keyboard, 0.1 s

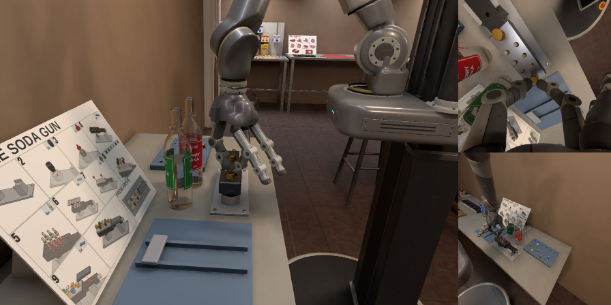R 11 317 688, 0 100 0, 75 0 -67, 6, tips 0 -16 176, 30 125 157, 0 14 178, -30 125 157. Base. Camera 451, 1 39 92, 100 -2 0

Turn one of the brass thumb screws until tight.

> a1 f1 q12
